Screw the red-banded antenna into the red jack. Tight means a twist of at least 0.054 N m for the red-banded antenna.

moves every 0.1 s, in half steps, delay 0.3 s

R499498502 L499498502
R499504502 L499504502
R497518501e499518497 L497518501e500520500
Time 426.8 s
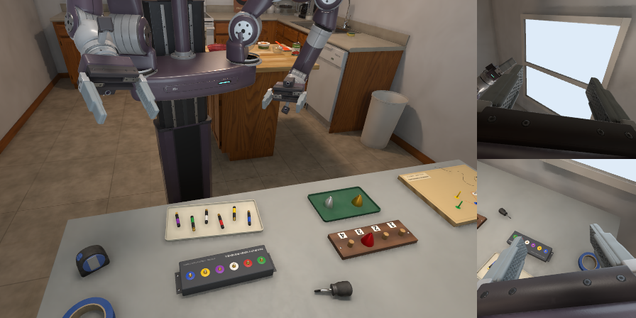C535 R452561371550556433432477430094e424469444 L536585444463508408592493462094e572513496

R497534501e499534497 L498534499e501534498
R500546500e500544496 L500544500e503546499
R500548500e499546493 L499548502e503550499
R499544502e499544497 L499544502e500546500
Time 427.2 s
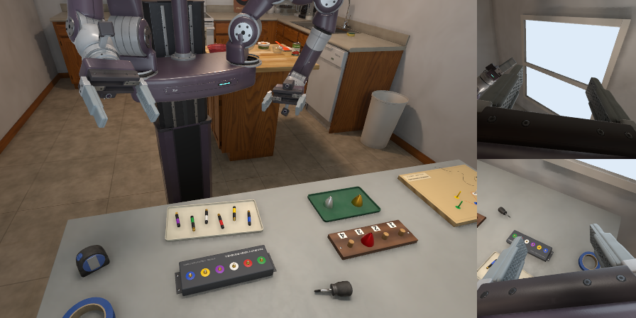C535 R452564371550556433432477430094e424470444 L536589444463508408592493462094e572516496

R497540501e499542502 L497540501e498540499
R497534501e501540507 L497534501e497534501
R497522501e501530514 L499522502e496522500
hold
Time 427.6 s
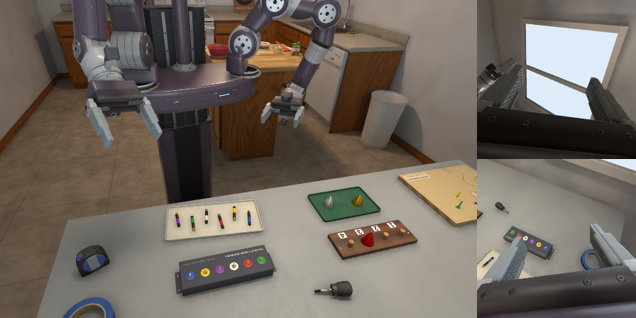C535 R452575371550556433432477430094e424480442 L536599444463508408592493462094e572526496

R499500502
hold
hold
L498500499
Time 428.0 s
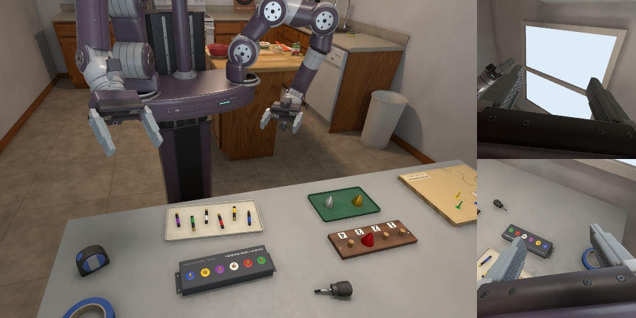C535 R452579371550556433432477430094e424487445 L536603444463508408592493462094e571531497

R502500501499496502495 L496502495504502502491
R508502502496488507500 L487508486511506508500
R517506502491476513492 L476516473523510517491
R528512504486464522500 L462528457537514524500
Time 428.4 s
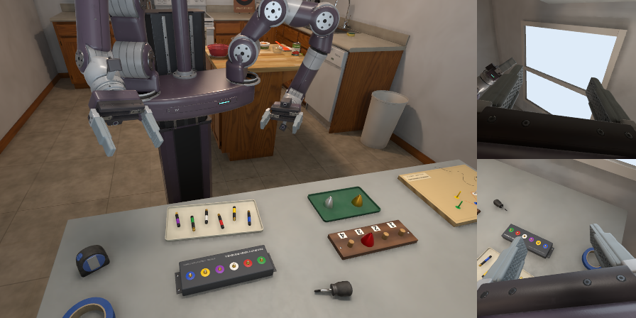C535 R452579371550556433433477430094e424487444 L536603444463508408592493462092e572531496

R535514503483454527496 L452538442548516526491
R538516505481448531500 L445544438554510522500
R537516507479446530495 L442548439557502513494
R536514508479448530500 L442550444556494501500
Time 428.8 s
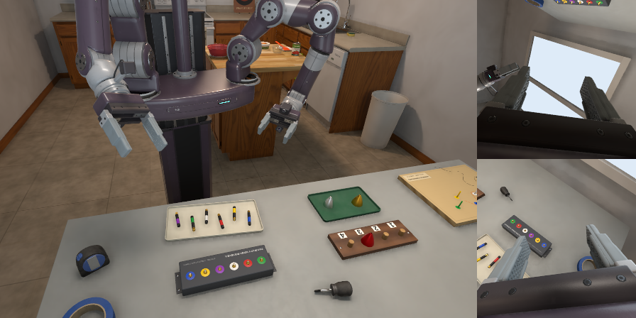C535 R457581372556557440453463420080e425487442 L530608436452521415588515454067e569529485

R536514508480448528494 L442552448552488492493
R536516508480446525500 L444556452549482485500
R537518507477446522495 L448558454544476481495
R539520508476444519500 L449558456541474479500
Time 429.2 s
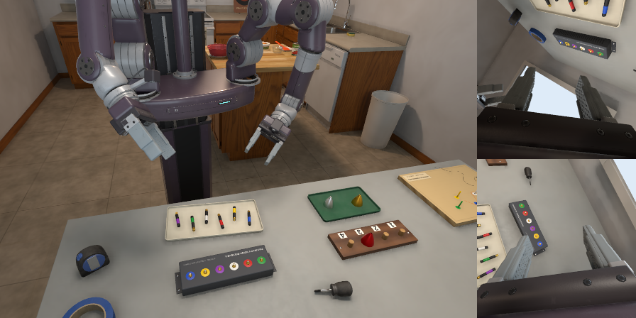C535 R466585373563564455498444417069e427489437 L517620423449551430586539466054e553522463

R538522509475444516494 L450558462538472475495
R538522509475444514500 L452560467534470471500
R536520508475446514494 L454558471530470471496
R532518508477450513500 L459554475526470473500
